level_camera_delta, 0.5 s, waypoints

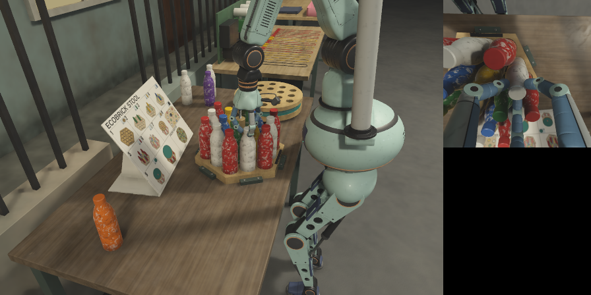R 67 541 957, 0 100 0, -75 0 -66, 28, tips 0 -23 146, 20 11 145, -18 11 145. Base. Camera 724, -2 54 84, 100 4 0

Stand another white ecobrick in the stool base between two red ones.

R500486500500500500515t500491500i507504500m491505501 B500500500
